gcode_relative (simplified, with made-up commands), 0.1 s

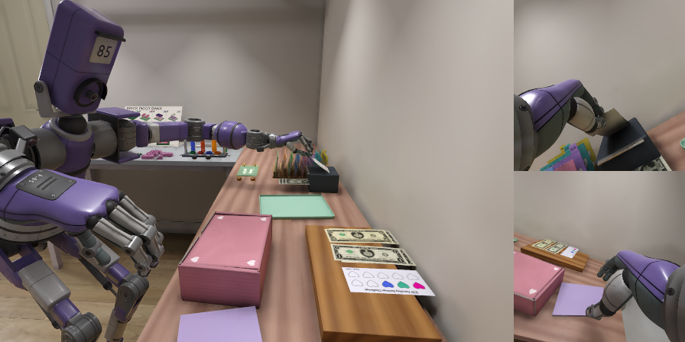R 645 -321 971, 19 32 -93, 96 16 25, 64, tips 15 8 125, 21 86 125, 4 87 126, -13 87 122. L 709 520 923, 72 21 -66, -63 -18 -75, 0, tips 15 -41 124, 22 -51 126, 4 -52 125, -12 -47 121. Base. Camera 909 -542 1170, -35 89 -29, 93 37 0

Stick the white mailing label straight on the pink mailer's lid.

T1 G91 G1 X0.0 Y0.0 Z0.0 A0.0 B0.0 C0.0 S63.4
T2 G91 G1 X3.0 Y-7.1 Z12.8 A-0.6 B1.9 C-0.1 S0.0
